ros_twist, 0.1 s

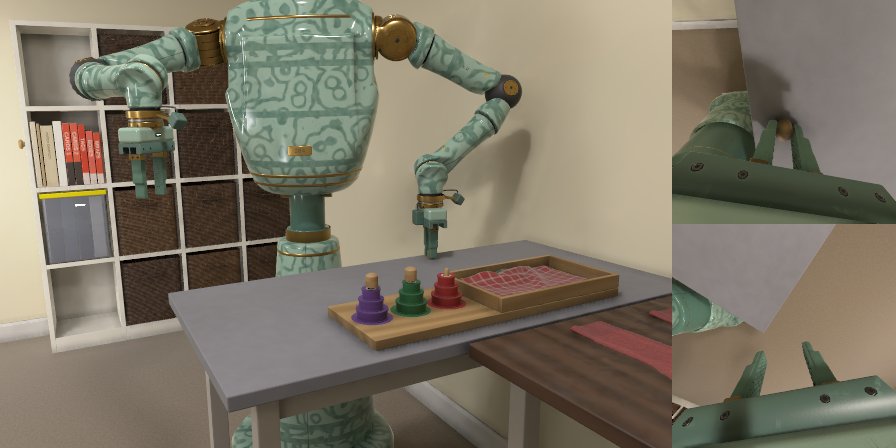R 457 -258 1016, 0 -1 -100, 97 -25 0, 50. L 106 327 797, 1 1 -100, 98 22 1, 21. Base. Camera 1509 147 1155, -98 -4 -20, -4 100 -2

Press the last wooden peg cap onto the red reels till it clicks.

right_twist: {linear: {x: 0.000, y: 0.000, z: 0.000}, angular: {x: 0.00, y: 0.00, z: 0.00}}
right_gripper: {position: 0.050}
left_twist: {linear: {x: 0.005, y: 0.000, z: 0.045}, angular: {x: 0.00, y: 0.00, z: 0.00}}
left_gripper: {position: 0.000}
cmd_vel: {linear: {x: 0.000, y: 0.000}, angular: {z: 0.00}}
